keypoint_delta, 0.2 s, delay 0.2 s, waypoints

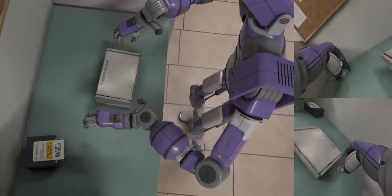R -13 1218 695, -4 100 0, -98 -4 -18, 30, tips 15 25 125, 21 69 126, 4 70 126, -13 70 122. L -135 1233 350, -62 78 -2, 78 62 -5, 40, tips 15 -18 124, 21 -73 126, 4 -73 126, -12 -74 122. Base. Camera 1354, 5 94 34, 100 -6 0

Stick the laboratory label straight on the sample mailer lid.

R499500502484500493519501501t500510500i500490500m500490500r500490500 L481520448460473491480464486t500499499i500500500m500500499r500500500 B499500500
